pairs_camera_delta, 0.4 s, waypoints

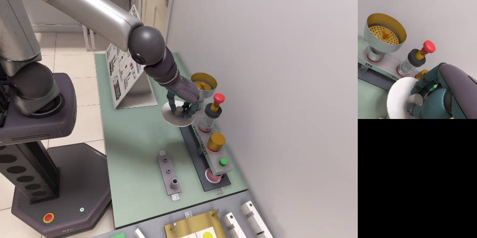R 1 -33 610, -19 64 75, 97 -1 26, 15, tips 16 32 124, 21 61 126, 3 63 126, -12 55 122, -28 57 109. Base. Camera 1476, 19 -63 -75

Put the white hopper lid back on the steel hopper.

position x=+71 y=-118 z=+43 rotation rx=+0.2 ry=+0.1 rz=+0.1 grip=-14 thumb thumb_x=+2 thumb_y=+21 thumb_z=-7 index index_x=+0 index_y=-12 index_z=-4 middle middle_x=+1 middle_y=-8 middle_z=-4 ring ring_x=+0 ring_y=+0 ring_z=+0 little little_x=+0 little_y=+1 little_z=+0 | base forward=+0 left=+0 turn_left=+0.0
